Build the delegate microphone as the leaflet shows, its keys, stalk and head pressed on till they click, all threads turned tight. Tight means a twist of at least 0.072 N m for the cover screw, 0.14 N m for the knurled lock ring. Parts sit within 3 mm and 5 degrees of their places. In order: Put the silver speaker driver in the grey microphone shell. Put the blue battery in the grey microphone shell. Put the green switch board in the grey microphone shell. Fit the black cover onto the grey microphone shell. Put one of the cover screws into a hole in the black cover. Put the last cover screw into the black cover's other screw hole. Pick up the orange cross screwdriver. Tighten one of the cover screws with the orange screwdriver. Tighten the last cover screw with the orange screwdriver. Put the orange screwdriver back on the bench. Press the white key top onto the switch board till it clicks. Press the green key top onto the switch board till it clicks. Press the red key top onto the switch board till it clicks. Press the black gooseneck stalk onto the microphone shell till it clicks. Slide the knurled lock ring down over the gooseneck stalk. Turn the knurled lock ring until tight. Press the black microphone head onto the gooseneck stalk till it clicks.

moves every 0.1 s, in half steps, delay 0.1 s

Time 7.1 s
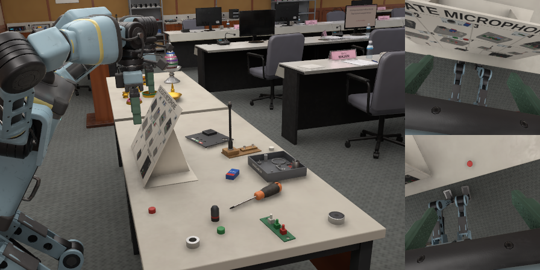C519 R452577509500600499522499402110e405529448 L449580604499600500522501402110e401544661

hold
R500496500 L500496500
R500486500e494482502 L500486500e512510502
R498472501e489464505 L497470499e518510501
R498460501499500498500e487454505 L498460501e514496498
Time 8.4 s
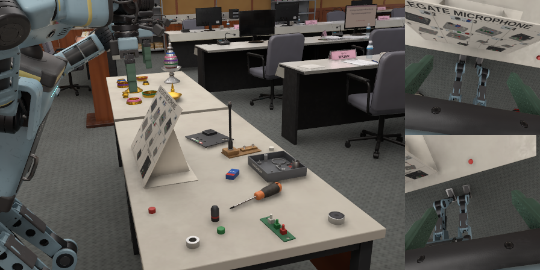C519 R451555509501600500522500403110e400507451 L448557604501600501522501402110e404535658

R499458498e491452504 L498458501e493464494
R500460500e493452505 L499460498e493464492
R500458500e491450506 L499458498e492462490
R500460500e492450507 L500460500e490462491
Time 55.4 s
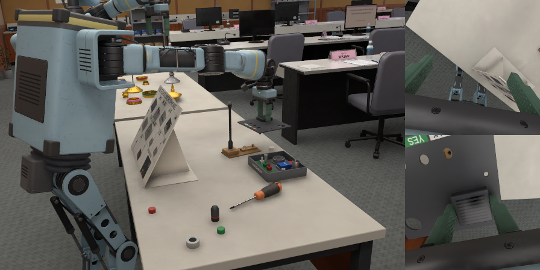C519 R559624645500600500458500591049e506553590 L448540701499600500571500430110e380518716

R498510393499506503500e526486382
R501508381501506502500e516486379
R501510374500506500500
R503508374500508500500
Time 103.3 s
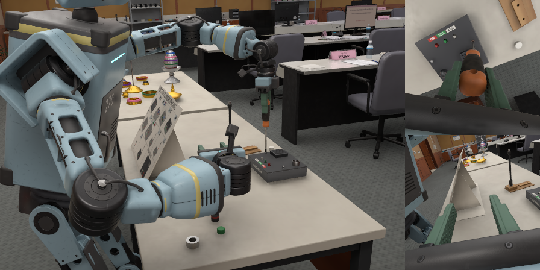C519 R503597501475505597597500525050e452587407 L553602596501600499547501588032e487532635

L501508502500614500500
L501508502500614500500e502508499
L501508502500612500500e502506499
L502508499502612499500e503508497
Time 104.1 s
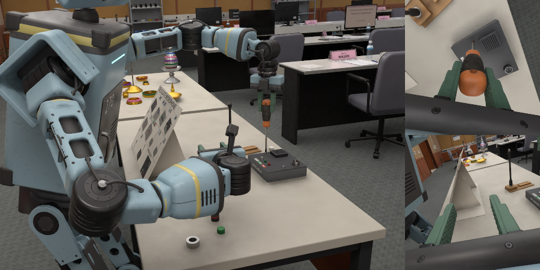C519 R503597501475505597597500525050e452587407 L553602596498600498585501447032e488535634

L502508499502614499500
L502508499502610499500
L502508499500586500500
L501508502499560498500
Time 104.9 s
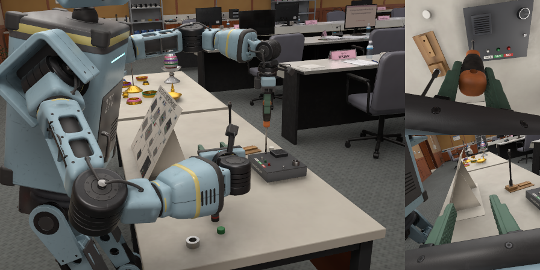C519 R503597501475505597597500525050e452587407 L553602596498600501494500400032e488537633

hold
L500504500499494498500
L500498500499482498500
L501494502499462498500
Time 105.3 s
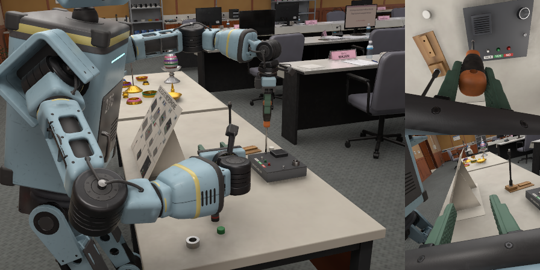C519 R503597501475505597597500525050e452587407 L553602596497600501495501400032e488537633

L501490502499442498500e497486503
L499490503500418500500
L499496503498398501500
L499502503498388501500
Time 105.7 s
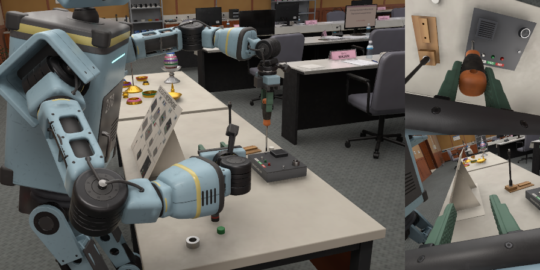C519 R503597501475505597597500525050e452587407 L553601596498600500536500407032e488535634

L499502503500384500500
L496500502500386500500e497488503
L496498502498386501500
L497498499498386501500
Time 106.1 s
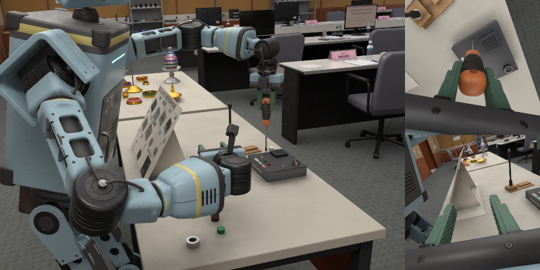C519 R503597501475505597597500525050e452587407 L553601597499600499593501464032e487534635

L497502499498386501500
L497502499500384500500e498488501
L498500501500384500500
L499498498498386501500
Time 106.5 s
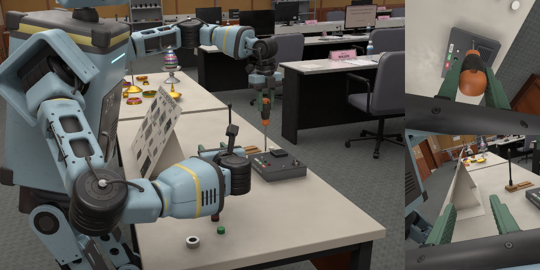C519 R503597501475505597597500525050e452587407 L552601597501600498588501547032e486532636

L499500498498386501500
L499500498498386501500e503482492
L499500498498384501500
L498498496498384501500
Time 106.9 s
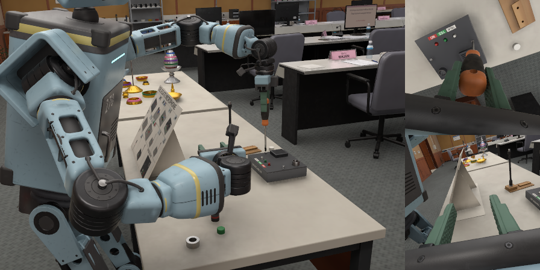C519 R503597501475505597597500525050e452587407 L552601597502600499524501597032e486530635

L501498497501386502500
L502500499501386502500
L502502499498386501500
L502500499498386501500
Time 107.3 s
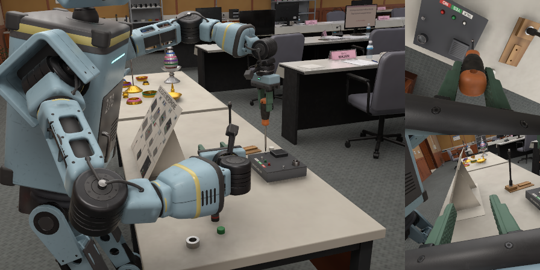C519 R503597501475505597597500525050e452587407 L552601596502600501443500582032e487527634

L502498499500386500500e505486485
L502500499500388500500
L502502499498398501500
L503508501498432501500
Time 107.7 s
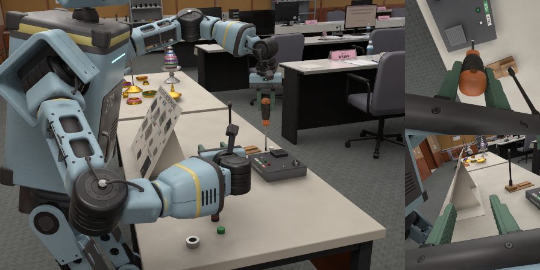C519 R503597501475505597597500525050e452587407 L553601596501600502401501512032e487525631

L503512501500472500500
L500512500500524500500
L500510500502566499500
L500510500500594500500e499508507
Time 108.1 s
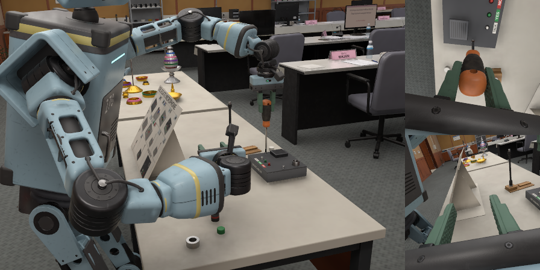C519 R503597501475505597597500525050e452587407 L553602596500600502401500489032e488526630

L499508503500606500500
L498508501499612498500
L498508501499614498500
L501508502500614500500
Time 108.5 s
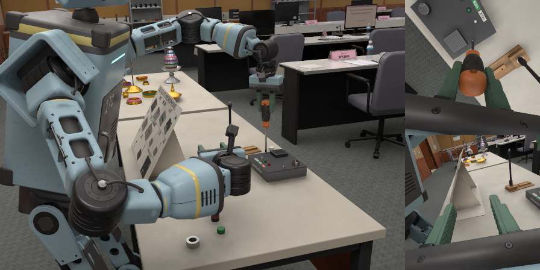C519 R503597501475505597597500525050e452587407 L553603596501600501419500558032e487527632

L501508502500614500500
L501508502500612500500e498508505
L501508502499612498500
L501508502501612497500
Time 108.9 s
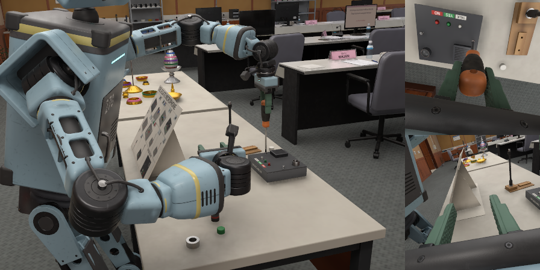C519 R503597501475505597597500525050e452587407 L553603596501600499488501599032e487530634

L500508500501614497500
L501508502500614500500
L501508502500612500500
L501508502500612500500
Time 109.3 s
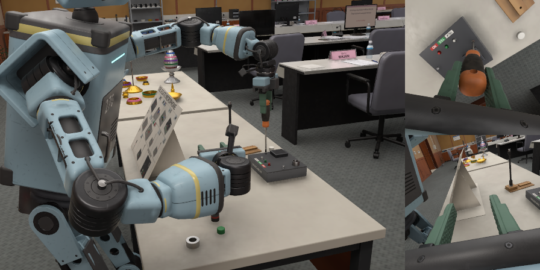C519 R503597501475505597597500525050e452587407 L553603596501600498564501577032e487532635

L501508502500614500500e502508499
L501508502500614500500
L501508502502612499500
L502508499501612497500
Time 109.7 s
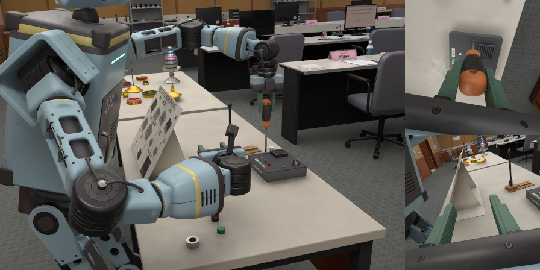C519 R503597501475505597597500525050e452587407 L553603596499600498600501506032e487534635

L503508501500612500500
L503508501500614500500
L502508499499614498500e501504497
L500508500501612497500
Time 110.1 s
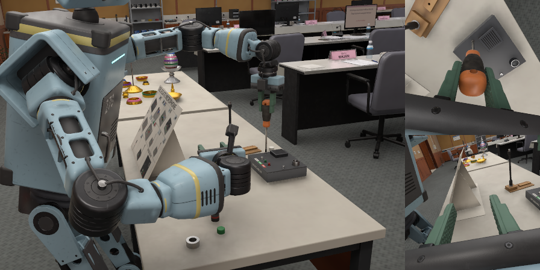C519 R503597501475505597597500525050e452587407 L553603596497600499573501431032e488536634

L500508500501608497500
L502508499500588500500
L503508501500560500500
L500508500500532500500
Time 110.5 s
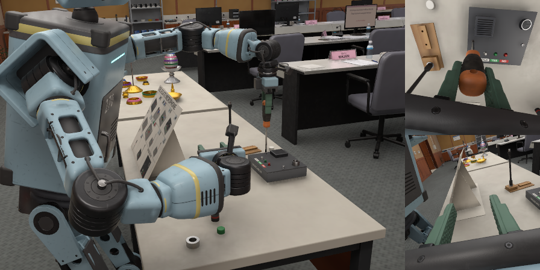C519 R503597501475505597597500525050e452587407 L553603596498600500507501400032e488537633

L500508500
hold
hold
L500502500499492498500
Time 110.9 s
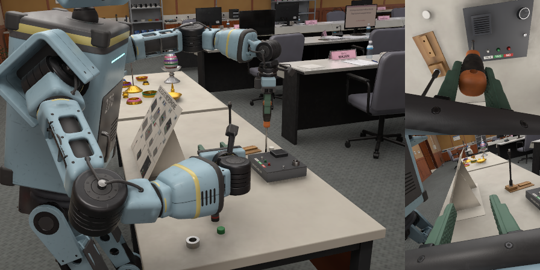C519 R503597501475505597597500525050e452587407 L553603596497600501494501400032e488537633

L501498502499480498500
L501492502499454498500
L501490502500428500500
L499492503500404500500e496488502
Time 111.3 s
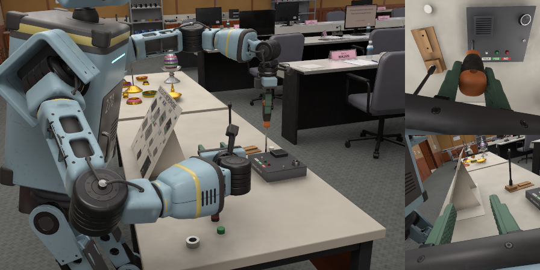C519 R503597501475505597597500525050e452587407 L553602596498600500511500401032e488537634

L499498503498390501500e497488503
L499498503498384501500
L497504503500382500500
L496498502500382500500
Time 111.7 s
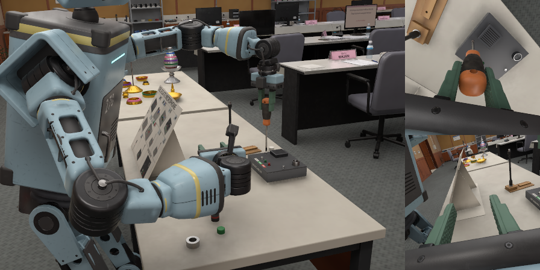C519 R503597501475505597597500525050e452587407 L553601597498600499577501437032e487535634

L496500500498382501500
L497500499498382501500e496488502
L497500499498382501500
L497500499500380500500
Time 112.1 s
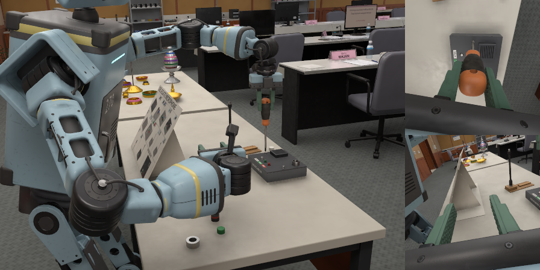C519 R503597501475505597597500525050e452587407 L553601597500600498598501519032e486533636

L497502499501380502500
L499498498498382501500e501486497
L499500498498382501500
L499502498500382500500
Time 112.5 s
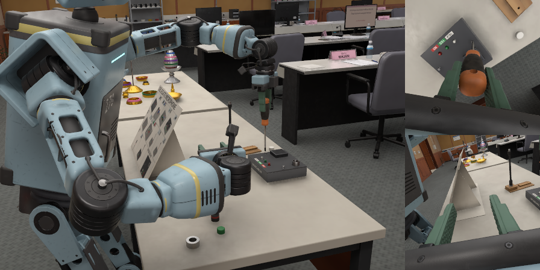C519 R503597501475505597597500525050e452587407 L552601597501600498548501588032e486531636

L500498496500382500500
L501500497498382501500e504482488
L501500497498382501500
L502498499500382500500
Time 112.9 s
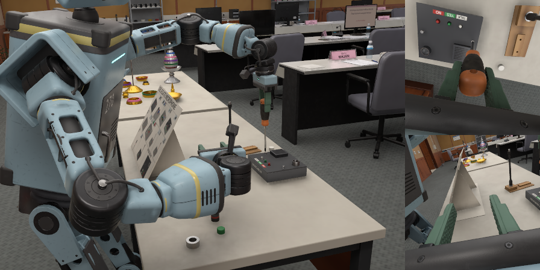C519 R503597501475505597597500525050e452587407 L552601596502600500464501593032e486528634

L502500499501380502500
L502500499498380501500
L502500499498384501500
L503504501500404500500
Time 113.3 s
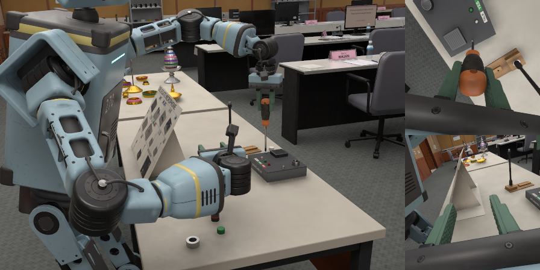C519 R503597501475505597597500525050e452587407 L553601596501600501405501531032e487526632

L503508501500430500500
L500510500500480500500
L500510500500528500500e502504499
L500510500500572500500e500506504
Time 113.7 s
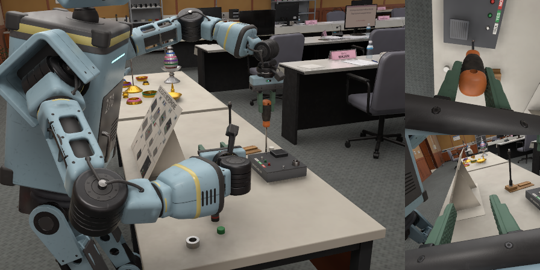C519 R503597501475505597597500525050e452587407 L553602596500600502401500483032e488525630

L500508500500602500500e497512510
L501508502500614500500e496514512
L499508503500614500500
L498508501500616500500
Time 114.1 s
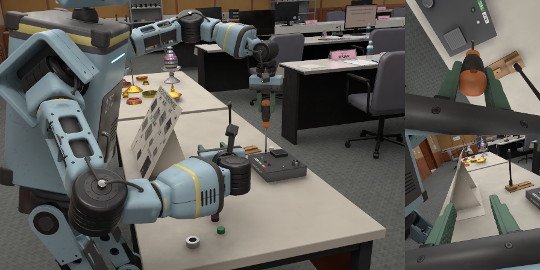C519 R503597501475505597597500525050e452587407 L553603596501600501412500547032e488527631

L498508501499616498500
L501508502500616500500
L501508502500616500500
L501508502500616500500e498508505
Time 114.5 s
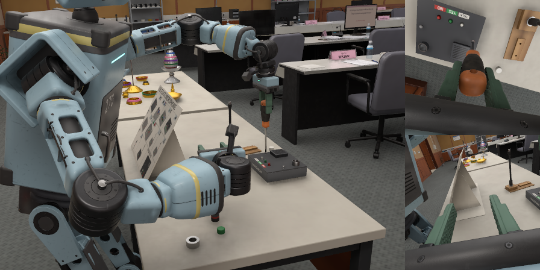C519 R503597501475505597597500525050e452587407 L553603596501600500476500597032e487530634

L501508502499616498500
L501508502499616498500
L501508502500616500500
L501508502502616499500
